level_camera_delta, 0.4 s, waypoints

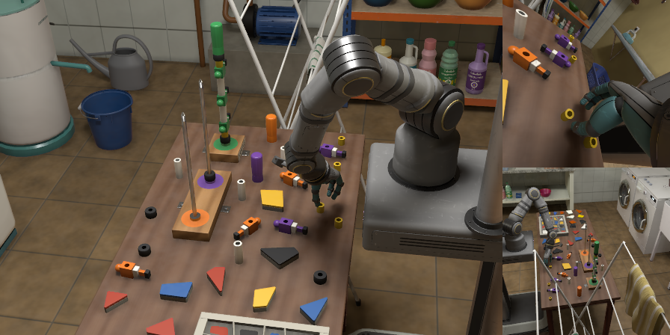R 130 1024 1297, -4 100 4, 75 0 67, 35, tips 13 16 104, 20 63 106, 5 63 105. Base. Camera 1069, -3 58 81, 100 4 0

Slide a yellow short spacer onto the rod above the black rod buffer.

R491527507500499499501t500500500i500500500m500501500 B500500500
